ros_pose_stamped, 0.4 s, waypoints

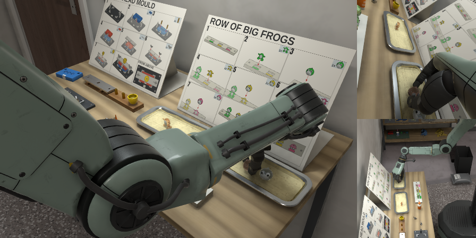R 668 98 28, 0 0 -100, 50 86 0, 10, tips 20 34 148, 21 76 150, 8 52 83, -13 49 74. Camera 197 -237 551, 50 65 -57, 77 -63 -3
pose: {position: {x: 0.6683, y: 0.0976, z: 0.0276}, orientation: {x: -0.260, y: -0.966, z: -0.001, w: 0.001}}
gripper: {position: 0.0104}
thumb: {thumb_x: 0.0199, thumb_y: 0.0343, thumb_z: 0.1482}
index: {index_x: 0.0214, index_y: 0.0757, index_z: 0.1501}
middle: {middle_x: 0.0079, middle_y: 0.0520, middle_z: 0.0832}
ring: {ring_x: -0.0133, ring_y: 0.0486, ring_z: 0.0739}

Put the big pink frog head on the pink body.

pose: {position: {x: 0.6682, y: 0.0980, z: 0.0373}, orientation: {x: -0.260, y: -0.966, z: -0.001, w: 0.001}}
gripper: {position: 0.0000}
thumb: {thumb_x: 0.0205, thumb_y: 0.0438, thumb_z: 0.1459}
index: {index_x: 0.0226, index_y: 0.0662, index_z: 0.1477}
middle: {middle_x: 0.0080, middle_y: 0.0521, middle_z: 0.0778}
ring: {ring_x: -0.0133, ring_y: 0.0500, ring_z: 0.0695}
